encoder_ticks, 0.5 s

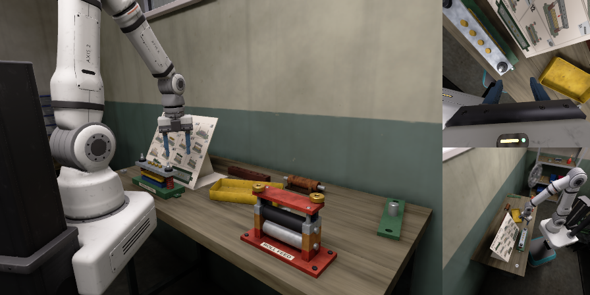R joints 22 4 139 0 37 -45, 359 -117 161, 0 0 -100, 39 -92 0, 59. Torso joints 540. Base. Camera -494 -453 402, 95 20 -25, 20 -98 -5
2293,2095,3626,2053,2470,1538,59,540,0,0,2048

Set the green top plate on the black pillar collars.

2520,2145,3539,2070,2499,1397,59,540,0,0,2048
